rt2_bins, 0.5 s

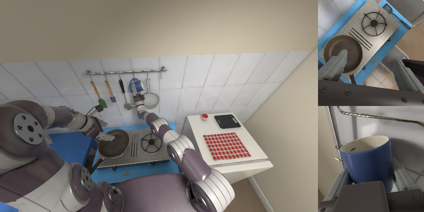R 743 100 1298, 82 18 54, 57 -23 -79, 76. L 365 233 1290, 25 -36 -90, -85 -53 -3, 94. Camera 25 -7 1799, 70 -8 -71, -11 -99 0

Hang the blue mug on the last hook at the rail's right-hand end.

0 113 127 138 128 177 128 95 128 128 128 128 128 128 0
